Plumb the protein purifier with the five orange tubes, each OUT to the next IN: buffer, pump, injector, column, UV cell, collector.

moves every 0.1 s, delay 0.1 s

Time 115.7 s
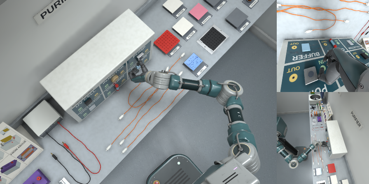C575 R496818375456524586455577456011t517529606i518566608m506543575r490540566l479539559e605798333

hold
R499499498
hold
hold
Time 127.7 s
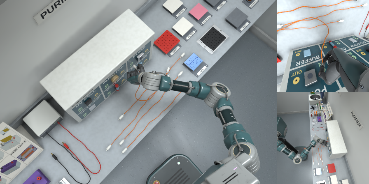C575 R497817372480540589457578455002t518534607i518558609m506545563r490543556l478542551e591800331

R497498502499501499500
R497498502
R498499501
R498499501
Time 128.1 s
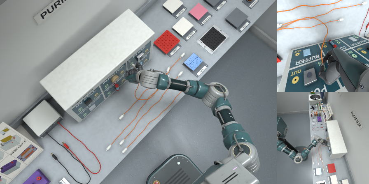C575 R496817374481541589457578455002t518534607i518558609m506545563r490543556l478542551e589800331

R498499501
hold
hold
hold
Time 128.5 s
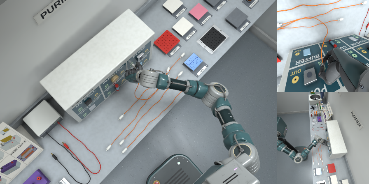C575 R496817374481542589457578454002t518535607i518558609m506545563r490543556l478542551e589799331

hold
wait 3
R496499504
R493498506
R494498506
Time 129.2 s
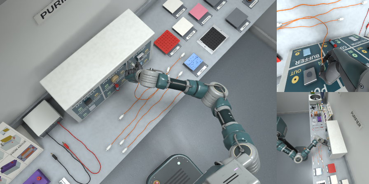C575 R495817374481542589457578454002t518535606i519558609m506545563r490543556l478542551e588799331

hold
hold
hold
hold
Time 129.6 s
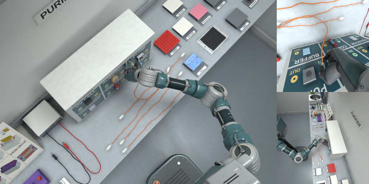C575 R494817375481542589457578454002t519534606i519558609m506545563r490543556l478542551e587799331

R499499501
R500499500
R501499499
hold
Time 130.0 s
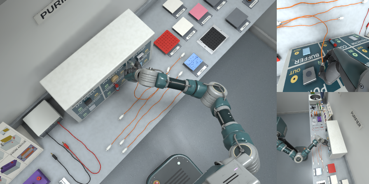C575 R495817375481541589457578454002t519534606i519558609m506545563r490543556l478542551e587799331

hold
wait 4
Rt500514492i503485491
Rt501500500i500499500
Rt500499500i500501500
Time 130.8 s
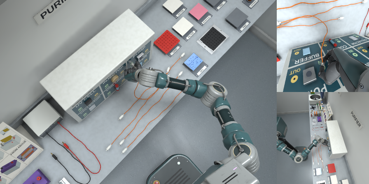C575 R495817375481541589457578454002t519534607i518558609m506545563r490543556l478542551e588799331

Rt500498500i500502500
Rt500498500i500502500
Rt500497500i500503500
Rt499495500i499506499m500499504r500498504l501499503
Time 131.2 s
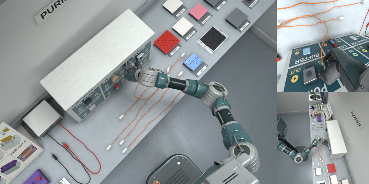C575 R495817375481541589457578455005t519532607i518560609m506545563r490543556l478542551e588799331

Rt499497500i499504499m500499506r500499503
Rt499499500m500500506r500498507l501498506
Rm500500506r500500504l500499503
Rm500500505r500500504l500500503
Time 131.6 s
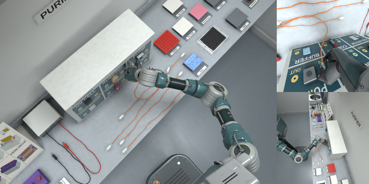C575 R495817375481541589457578455011t518529607i517565608m506544568r490542560l478540554e588799331

Rm500499504r500500502l500500502
R501499497m500500502r500500502
R503500496m500500502
R506500494502497502500r500499501l501500501
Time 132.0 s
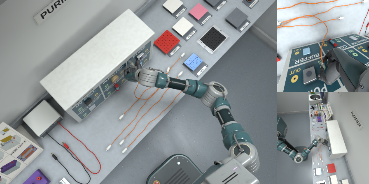C575 R495817375481541589457578455010t518529607i517565608m506543573r490541564l478540558e588799331

R509500492505491506500r500499501
R512500492509486510500
R513501492511482512500r500499501l500499501
R512501491512480513500
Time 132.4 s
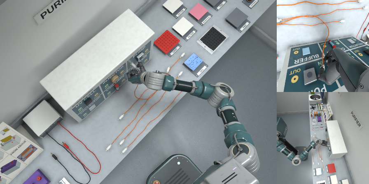C575 R498817372464530588455578455010t518529607i517565608m506543574r490541565l479540559e604802330

R511500490513480514500r500500501
R510500491512481513500
R508500493510483511500l501500500
R505500496507488508500
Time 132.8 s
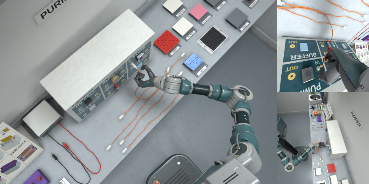C575 R502816369437506577453577456010t518529607i517565608m506543574r490540566l478539560e623801327

Ri500499500
hold
hold
hold
